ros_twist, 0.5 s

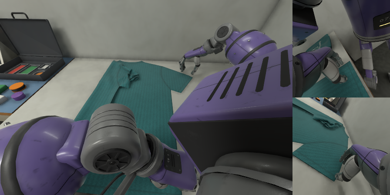R 353 -628 36, 0 0 -100, 99 11 0, 40, tips 15 19 124, 21 74 125, 4 74 125, -13 75 122. L 162 -138 34, 1 0 -100, 82 58 0, 39, tips 15 -20 124, 21 -74 125, 4 -74 126, -13 -75 122. Base. Head -50 45. Camera 173 -62 376, 46 -54 -71, -77 -64 0

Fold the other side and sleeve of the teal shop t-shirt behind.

right_twist: {linear: {x: 0.002, y: -0.005, z: -0.026}, angular: {x: 0.00, y: 0.00, z: -0.02}}
right_gripper: {position: 0.040}
right_thumb: {thumb_x: 0.000, thumb_y: 0.000, thumb_z: 0.000}
right_index: {index_x: 0.000, index_y: 0.000, index_z: 0.000}
right_middle: {middle_x: 0.000, middle_y: 0.000, middle_z: 0.000}
right_ring: {ring_x: 0.000, ring_y: 0.000, ring_z: 0.000}
left_twist: {linear: {x: 0.000, y: 0.000, z: -0.020}, angular: {x: 0.00, y: 0.00, z: 0.00}}
left_gripper: {position: 0.039}
left_thumb: {thumb_x: 0.000, thumb_y: 0.000, thumb_z: 0.000}
left_index: {index_x: 0.000, index_y: 0.000, index_z: 0.000}
left_middle: {middle_x: 0.000, middle_y: 0.000, middle_z: 0.000}
left_ring: {ring_x: 0.000, ring_y: 0.000, ring_z: 0.000}
cmd_vel: {linear: {x: 0.000, y: 0.000}, angular: {z: 0.000}}
head: {pan: 0.00, tilt: 0.00}
